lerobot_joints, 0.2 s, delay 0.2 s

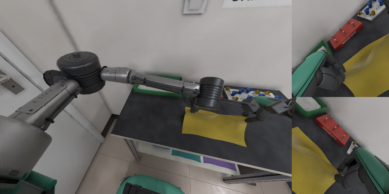R joints 108 90 -103 128 -116 54 -142, 473 -305 77, -1 -1 -100, 99 15 -1, 0, tips 14 33 124, 18 45 124, 7 45 63, -10 43 56, -22 42 51. L joints 100 12 -94 106 50 -86 90, 465 -99 78, -1 1 -100, -99 11 1, 0, tips 16 -42 122, 16 -55 124, 6 -45 62, -10 -43 56, -22 -42 51. Torso joints 181. Base. Head 14 35. Camera 173 21 444, 65 20 -73, 24 -97 -5
{"right_j1.pos": 107.9, "right_j2.pos": 89.7, "right_j3.pos": -103.3, "right_j4.pos": 127.8, "right_j5.pos": -116.1, "right_j6.pos": 53.9, "right_j7.pos": -142.2, "right_grip.pos": 0, "right_thumb_x.pos": 13.8, "right_thumb_y.pos": 32.6, "right_thumb_z.pos": 123.5, "right_index_x.pos": 17.8, "right_index_y.pos": 45.4, "right_index_z.pos": 123.6, "right_middle_x.pos": 6.5, "right_middle_y.pos": 44.8, "right_middle_z.pos": 63.0, "right_ring_x.pos": -10.1, "right_ring_y.pos": 43.1, "right_ring_z.pos": 56.0, "right_little_x.pos": -21.9, "right_little_y.pos": 41.7, "right_little_z.pos": 50.9, "left_j1.pos": 99.7, "left_j2.pos": 12.1, "left_j3.pos": -94.3, "left_j4.pos": 106.3, "left_j5.pos": 50.1, "left_j6.pos": -86.1, "left_j7.pos": 90.3, "left_grip.pos": 0, "left_thumb_x.pos": 15.8, "left_thumb_y.pos": -42.2, "left_thumb_z.pos": 121.9, "left_index_x.pos": 16.3, "left_index_y.pos": -55.4, "left_index_z.pos": 123.8, "left_middle_x.pos": 6.3, "left_middle_y.pos": -45.0, "left_middle_z.pos": 62.4, "left_ring_x.pos": -10.0, "left_ring_y.pos": -43.0, "left_ring_z.pos": 55.9, "left_little_x.pos": -21.9, "left_little_y.pos": -42.0, "left_little_z.pos": 51.2, "t1.pos": 180.8, "forward.pos": 0.0, "left.pos": 0.0, "turn_left.pos": 0.0, "pan.pos": 14.2, "tilt.pos": 35.5}

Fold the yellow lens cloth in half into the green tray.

{"right_j1.pos": 107.9, "right_j2.pos": 89.7, "right_j3.pos": -103.3, "right_j4.pos": 127.8, "right_j5.pos": -116.1, "right_j6.pos": 53.9, "right_j7.pos": -142.2, "right_grip.pos": 0, "right_thumb_x.pos": 17.2, "right_thumb_y.pos": 51.8, "right_thumb_z.pos": 117.1, "right_index_x.pos": 21.1, "right_index_y.pos": 28.0, "right_index_z.pos": 114.1, "right_middle_x.pos": 6.6, "right_middle_y.pos": 44.3, "right_middle_z.pos": 63.4, "right_ring_x.pos": -10.6, "right_ring_y.pos": 42.8, "right_ring_z.pos": 55.2, "right_little_x.pos": -21.3, "right_little_y.pos": 41.0, "right_little_z.pos": 51.1, "left_j1.pos": 99.6, "left_j2.pos": 12.1, "left_j3.pos": -94.4, "left_j4.pos": 106.2, "left_j5.pos": 50.0, "left_j6.pos": -86.1, "left_j7.pos": 90.3, "left_grip.pos": 0, "left_thumb_x.pos": 17.4, "left_thumb_y.pos": -54.5, "left_thumb_z.pos": 117.0, "left_index_x.pos": 18.8, "left_index_y.pos": -41.9, "left_index_z.pos": 117.9, "left_middle_x.pos": 6.2, "left_middle_y.pos": -44.3, "left_middle_z.pos": 63.2, "left_ring_x.pos": -9.9, "left_ring_y.pos": -42.6, "left_ring_z.pos": 55.9, "left_little_x.pos": -21.5, "left_little_y.pos": -42.0, "left_little_z.pos": 51.2, "t1.pos": 180.8, "forward.pos": 0.0, "left.pos": 0.2, "turn_left.pos": 0.0, "pan.pos": 14.2, "tilt.pos": 35.5}
